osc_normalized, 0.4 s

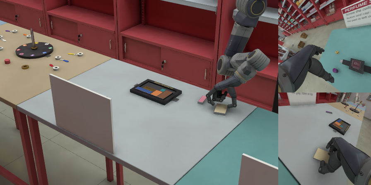R 421 -200 834, 35 5 -93, 15 -99 1, 31, tips 15 15 108, 16 79 108, 7 43 74, -10 40 66, -22 39 60. L 539 331 1088, 3 0 -100, -81 -58 -2, 96, tips 15 12 123, 21 -106 124, 4 -106 125, -13 -107 122, -28 -104 102. Base. Camera 1800 213 1695, -76 -43 -49, -49 87 -2

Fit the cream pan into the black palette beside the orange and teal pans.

[-0.003, 0.010, -0.040, 0.000, 0.000, 0.000, 0.35, 0.000, 0.000, 0.000, 0.000, 0.000, 0.000, 0.000, 0.000, 0.000, 0.000, 0.000, 0.000, 0.000, 0.000, 0.000, 0.000, -0.003, 0.001, 0.000, 0.000, 0.000, -1.00, 0.000, 0.000, 0.000, 0.000, 0.000, 0.000, 0.000, 0.000, 0.000, 0.000, 0.000, 0.000, 0.000, 0.000, 0.000, 0.000, 0.000, 0.000]
